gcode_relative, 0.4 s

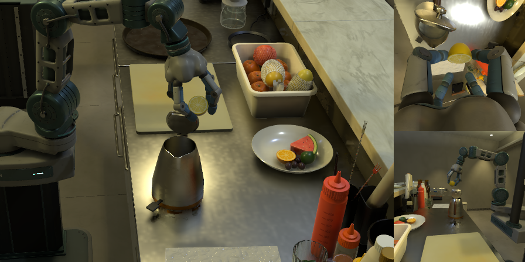R 307 516 303, 17 33 -93, 63 69 36, 57, tips 0 -42 157, 44 0 158, 0 34 155, -34 0 155. Camera 1668 256 1169, -82 15 -56, 15 99 5

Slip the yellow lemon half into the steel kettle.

G91 G1 X12.2 Y-38.2 Z-32.0 A-0.3 B8.7 C-9.0 S43.0
M100 (index) 0.0 0.0 -0.9
